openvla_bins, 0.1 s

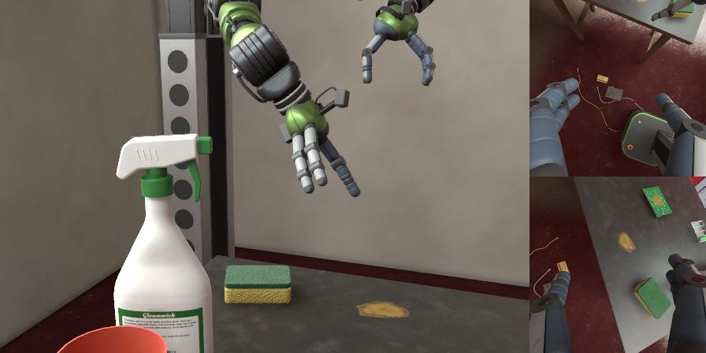R 109 12 823, 36 88 -33, -53 -10 -84, 126, tips 0 -75 146, 12 74 147, -12 74 147. L 270 -204 1082, -2 98 -21, -100 -1 6, 102, tips 0 60 146, 12 -59 147, -12 -59 147. Camera 364, 0 -97 -25

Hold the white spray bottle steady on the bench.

116 132 116 126 141 126 255 128 128 128 128 128 128 128 128 128 122 127 120 124 123 129 208 128 128 128 128 128 128 128 128 128
